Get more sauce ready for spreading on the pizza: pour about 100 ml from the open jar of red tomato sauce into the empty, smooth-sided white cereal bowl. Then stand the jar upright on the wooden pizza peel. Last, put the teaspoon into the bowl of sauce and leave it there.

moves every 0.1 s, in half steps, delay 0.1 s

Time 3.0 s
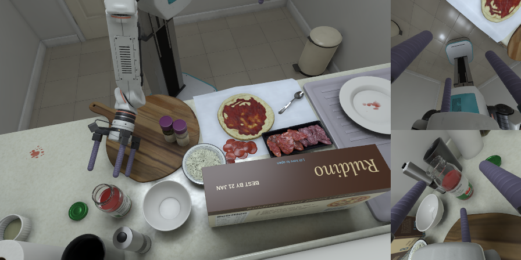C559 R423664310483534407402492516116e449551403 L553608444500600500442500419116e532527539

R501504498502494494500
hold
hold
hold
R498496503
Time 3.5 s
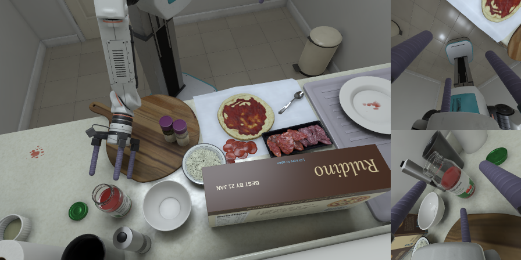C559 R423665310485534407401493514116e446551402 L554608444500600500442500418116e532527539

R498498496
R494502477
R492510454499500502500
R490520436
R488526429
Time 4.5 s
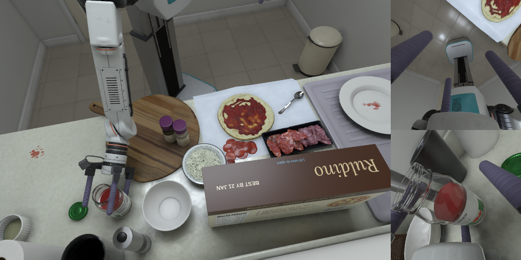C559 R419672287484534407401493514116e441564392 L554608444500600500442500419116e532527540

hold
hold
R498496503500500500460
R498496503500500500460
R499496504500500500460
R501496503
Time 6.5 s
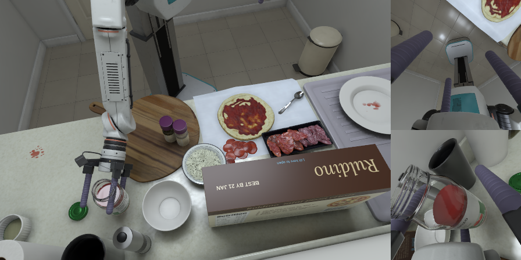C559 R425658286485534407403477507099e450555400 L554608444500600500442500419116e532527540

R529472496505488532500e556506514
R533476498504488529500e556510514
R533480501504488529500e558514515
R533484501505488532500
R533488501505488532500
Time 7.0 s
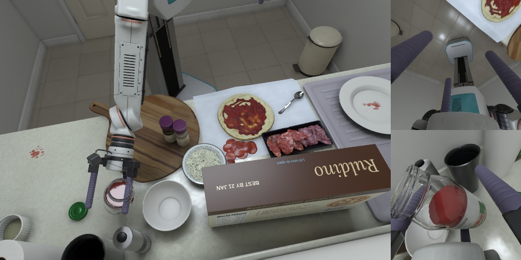C559 R434653284486534407416446493099e466557405 L554608444500600500442500419116e532527540

R533494498504488529500
R533500498504488527500
R530504498504492519500
R526506501503496514500
R515502503
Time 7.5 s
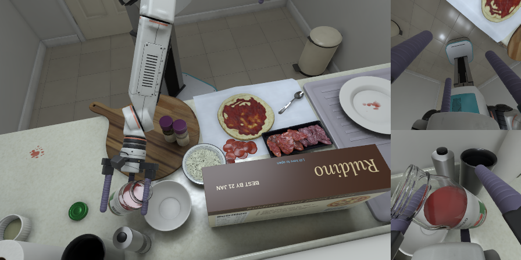C559 R442655283486534407430430485099e478564408 L554608444500600500442500419116e532527540

hold
hold
hold
hold
hold
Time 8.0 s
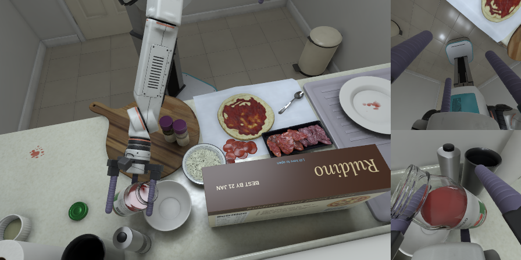C559 R443655283486534407431429484099e478564408 L553608444500600500442500419116e532527540

R501492506
R499488509
hold
hold
hold
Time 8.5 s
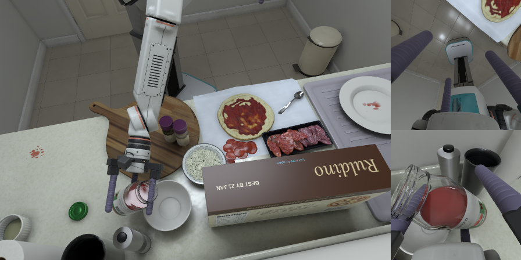C559 R443654283486534407431429484099e478563408 L554608444500600500442500419116e532527540

hold
R499494502502496508500
R497494501504492519500
R496494499504490527500
R497496498505488532500
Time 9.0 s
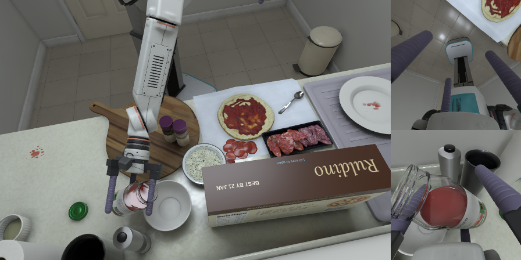C559 R443655282487534407439423480099e480566408 L554608444500600500442500419116e532527540

R499494494505488535500
R501494496504488534500
R499494497505488532500
R501492498505488532500
R501490498504490529500
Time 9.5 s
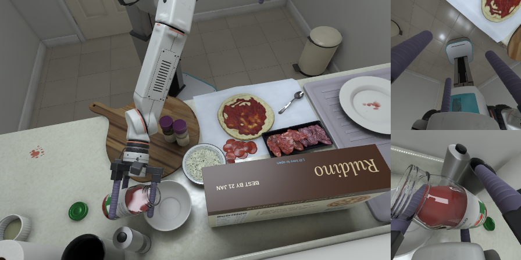C559 R443655280487535407469410471099e487573410 L554608444500600500442500419116e532527540

R504492501504490527500
R504492501504490527500
R504494501504492527500
R503492499503492521500
R504492501502494516500
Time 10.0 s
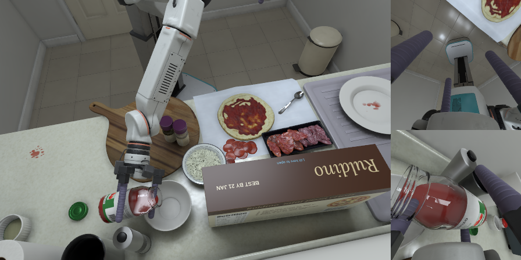C559 R444655279486535407495406466099e491578411 L554608444500600500442500419116e532527540

R501492503501496510500
hold
R499494504
R499494504
hold
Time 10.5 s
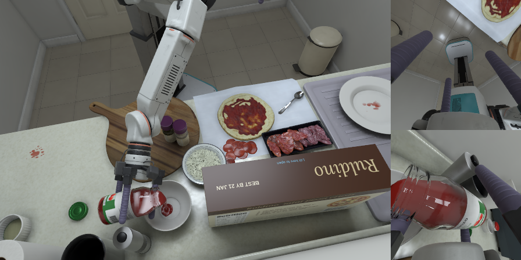C559 R444655278487534407501406465099e492580411 L554608444500600500442500419116e532527540

hold
hold
hold
hold
hold
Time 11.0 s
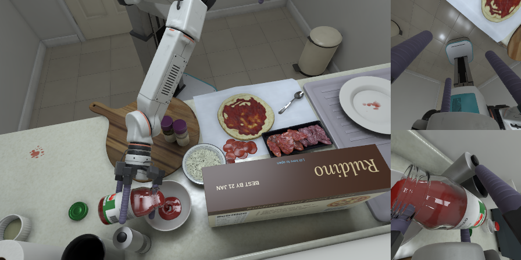C559 R444655278487534407501406465099e492580411 L554608444500600500442500419116e532527540

hold
hold
hold
hold
hold
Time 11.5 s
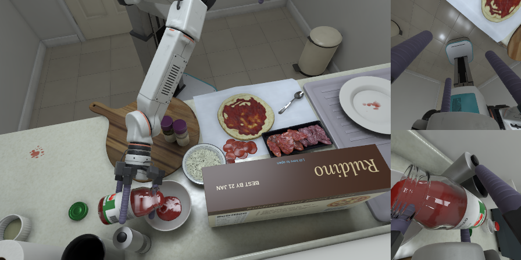C559 R444655278487534407501406465099e492580411 L554608444500600500442500419116e532527540

hold
hold
hold
hold
hold
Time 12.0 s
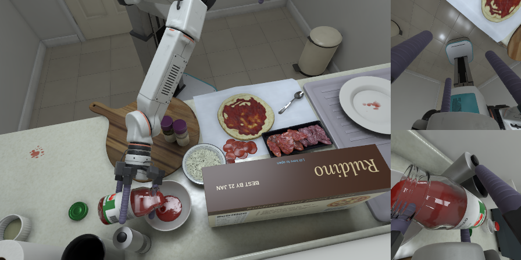C559 R444655278487534407501406465099e492580411 L554608444500600500442500419116e532527540

hold
hold
hold
hold
R501490506502500504500
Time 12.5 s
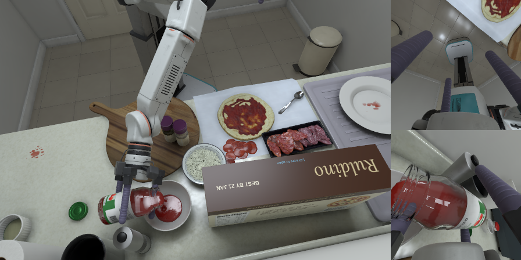C559 R444655278487534407501406465099e492580411 L554608444500600500442500419116e532527540

R502488504502500508500
hold
hold
hold
hold
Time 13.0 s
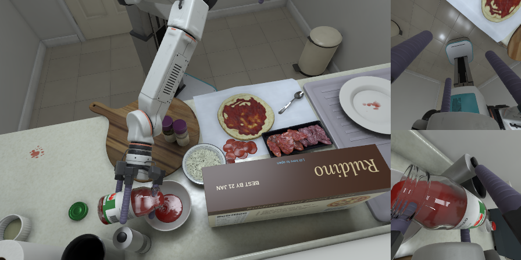C559 R445654278486534407505407465099e493580412 L554608444500600500442500419116e532527540

hold
hold
hold
hold
hold
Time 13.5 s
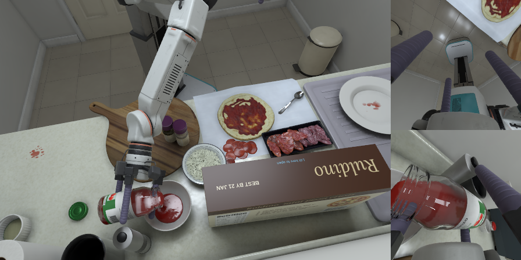C559 R445654278486534407505407465099e493580412 L554608444500600500442500419116e532527540

hold
hold
hold
hold
hold
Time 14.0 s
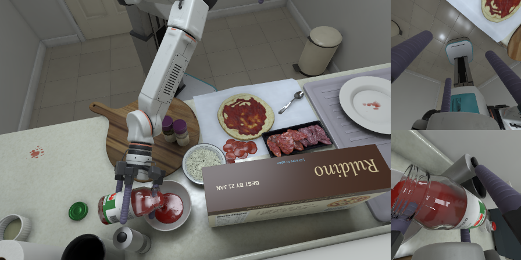C559 R445654278486534407505407465099e493580412 L554608444500600500442500419116e532527540

hold
hold
hold
hold
hold
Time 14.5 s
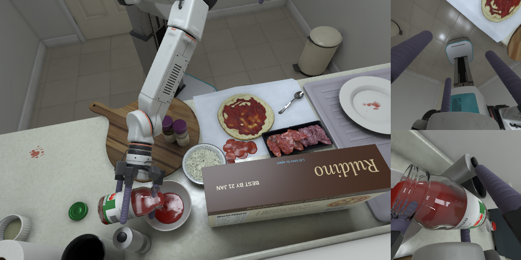C559 R445654278486534407505407465099e493580412 L554608444500600500442500419116e532527540

hold
hold
R499494504499500497500
R496496507497504486500
R491498510495508475500
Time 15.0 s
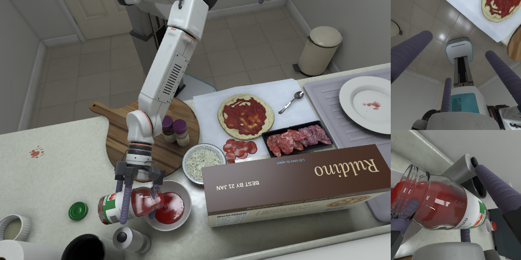C559 R445654278486534407502406465099e492579412 L554608444500600500442500419116e532527540

R489498512495512468500
R492496512496512466500
R494496513495512465500
R496496514495514465500
R498496511495514465500
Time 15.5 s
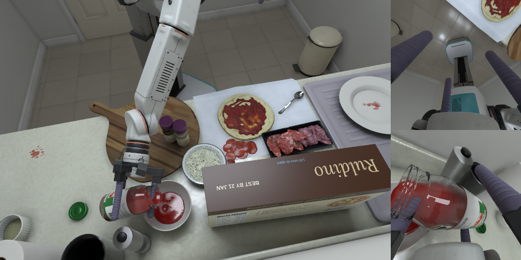C559 R442655281486534407466410472099e486572410 L554608444500600500442500419116e532527540

R501496510495512465500
R501496510495512468500
R502496511497510472500
R502494508498506484500
hold
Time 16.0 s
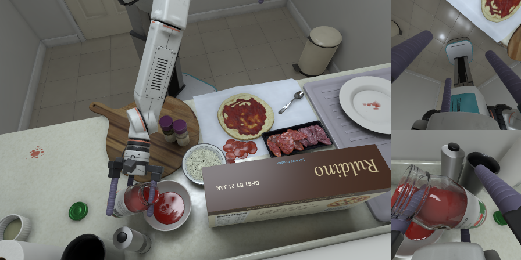C559 R443655282486535407441422480099e481566408 L554608444500600500442500419116e532527540

hold
R499494504500500500500
R499494504
hold
hold
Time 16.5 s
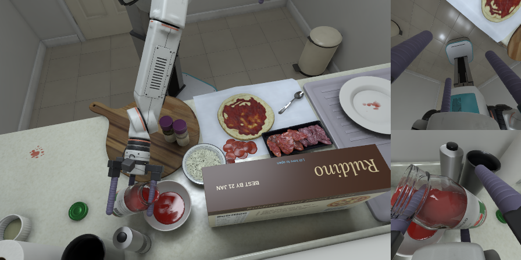C559 R443655282486535407440422480099e481566408 L554608444500600500442500419116e532527540

hold
hold
hold
hold
hold
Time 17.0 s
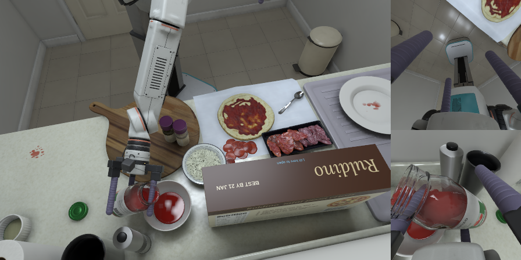C559 R443655282486535407440422480099e481566408 L554608444500600500442500419116e532527540

R497492508498500499500
R485492529496504495500e499494504
R475492551495510489500e504488512
R468492565492518483500e512488518
R466490569490524479500
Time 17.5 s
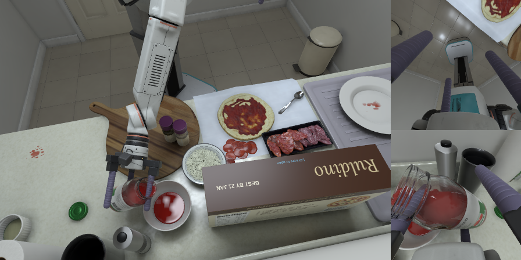C559 R439655289483533407435426486099e482563411 L554608444500600500442500419116e532527540

R464492568490526476500
R464496568489526473500
R463496569488526475500
R462496571488528475500
R463498569489528473500
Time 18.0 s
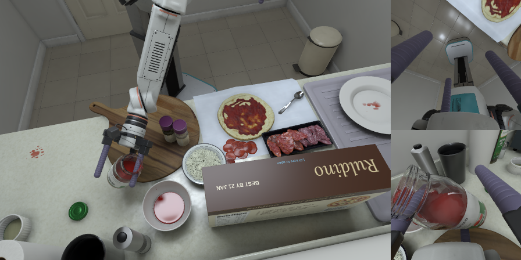C559 R429655309467529410417445513099e484559417 L554608444500600500442500419116e532527539

R464498568489526473500
R464500568488526475500
R466500564488526475500
R469502561491528474500
R471504558491528474500
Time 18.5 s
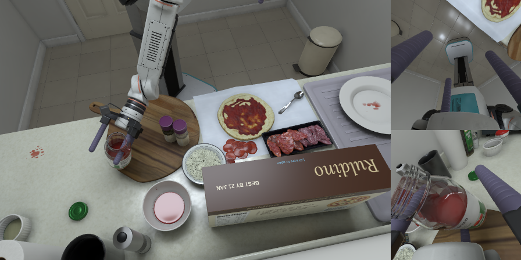C559 R420656325454529416413467537099e481553420 L554608444500600500442500419116e532527539

R473504554488526475500
R474508553488524475500
R470520559491522477500
R469530561494518484500
R480540544496510492500
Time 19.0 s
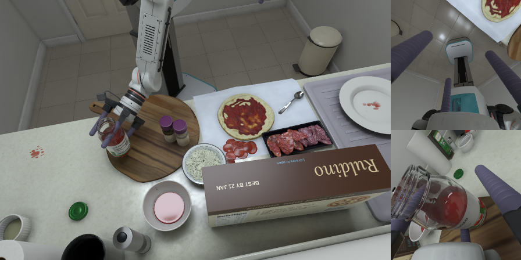C559 R412661341442534426420492559099e476550418 L554608444500600500442500419116e532527539

R489542524
R498532511
R499518504501500498500
R499504504
hold
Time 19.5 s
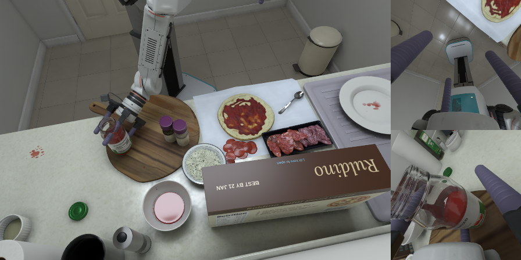C559 R410670343441534427421493561099e477556412 L554608444500600500442500419116e532527539

hold
hold
R501496503
hold
R501496503
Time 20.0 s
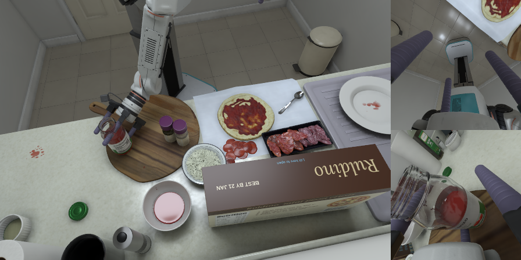C559 R410670344441534427421493561099e477556412 L554608444500600500442500419116e532527539

R501498503
hold
hold
hold
hold
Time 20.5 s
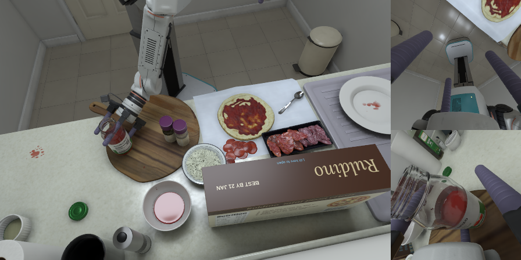C559 R410670344441534427421493561099e477556412 L554608444500600500442500419116e532527539

hold
hold
hold
hold
hold
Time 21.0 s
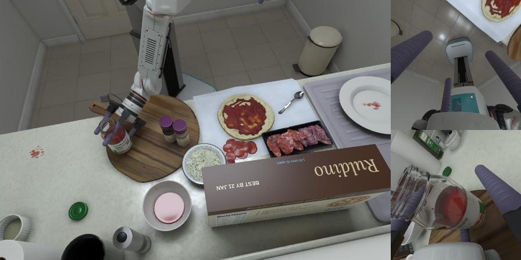C559 R410670344441534427421493561099e477556412 L554608444500600500442500419116e532527539

hold
hold
hold
hold
hold
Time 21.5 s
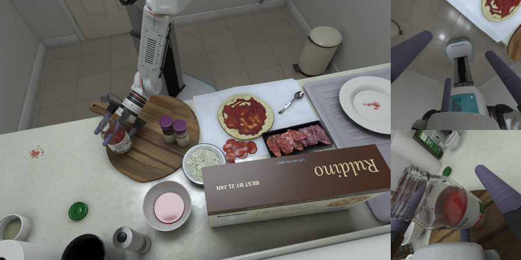C559 R410670344441534427421493561099e477556412 L554608444500600500442500419116e532527539

hold
hold
hold
hold
hold
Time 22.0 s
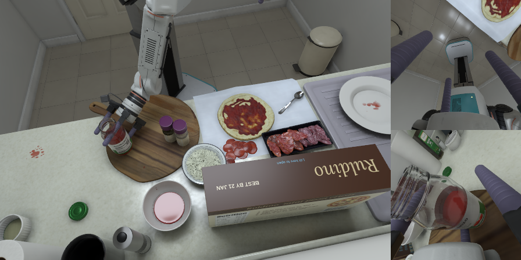C559 R410670344441534427421493561099e477556412 L554608444500600500442500419116e532527539

hold
hold
hold
hold
hold
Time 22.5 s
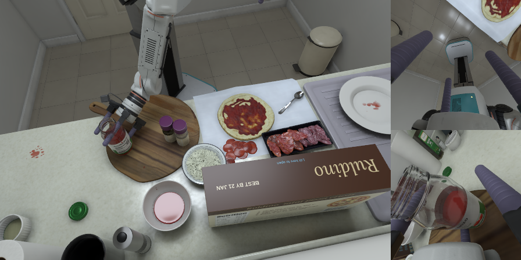C559 R410670344441534427421493561099e477556412 L554608444500600500442500419116e532527539

hold
hold
hold
hold
hold
